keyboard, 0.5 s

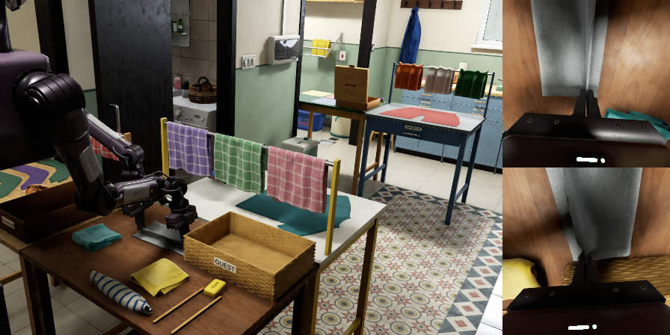R -203 796 1397, 18 98 -5, 57 -6 82, 2. L -389 796 1504, 6 99 8, -54 10 -84, 3. Base. Camera 839, 1 34 94, 100 -3 0

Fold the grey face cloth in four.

R> a4 f20 s7 L> a4 f20 s8 q1
